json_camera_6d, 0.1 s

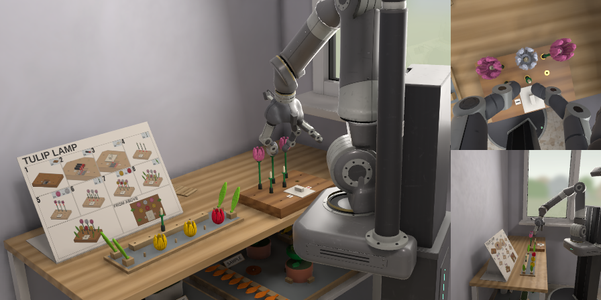R 168 -9 1931, -2 81 59, 89 -25 37, 15, tips 0 -20 176, 30 124 157, 0 18 178, -30 124 158. Base. Camera 1608, -6 -94 -33
{"arm": {"position": [0.168, -0.009, 1.931], "rotation": [-0.449, -0.534, 0.716, 0.893, -0.250, 0.374], "gripper": 0.015, "thumb": [0.000, -0.020, 0.176], "index": [0.030, 0.124, 0.157], "middle": [0.000, 0.018, 0.178], "ring": [-0.030, 0.124, 0.158]}, "base": [0.000, 0.000, 0.000]}

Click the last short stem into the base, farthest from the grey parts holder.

{"arm": {"position": [0.132, -0.017, 1.902], "rotation": [-0.473, -0.523, 0.709, 0.881, -0.261, 0.395], "gripper": 0.016, "thumb": [0.000, -0.021, 0.176], "index": [0.030, 0.125, 0.157], "middle": [0.000, 0.019, 0.178], "ring": [-0.030, 0.124, 0.158]}, "base": [0.000, 0.000, 0.000]}
